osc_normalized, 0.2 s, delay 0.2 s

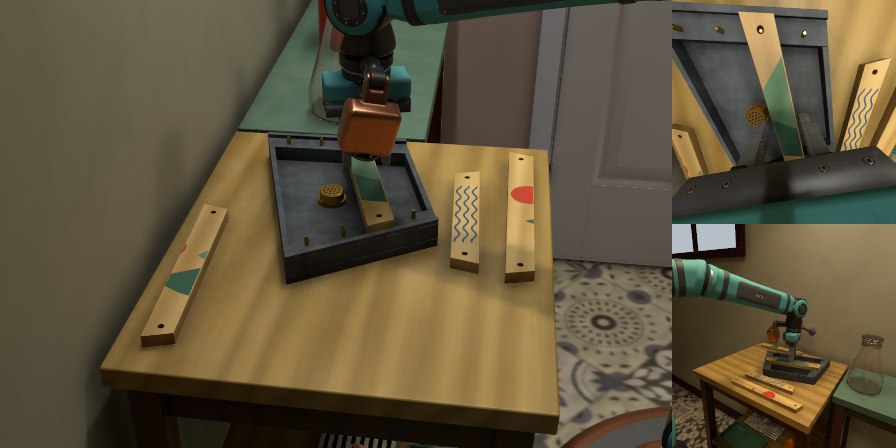R 581 29 79, 0 0 -100, -78 -62 0, 42. Camera 24 991 679, 45 -71 -54, -85 -52 -2

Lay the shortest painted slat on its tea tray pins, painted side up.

[-0.219, -0.041, 0.009, 0.000, 0.002, -0.096, 0.00]
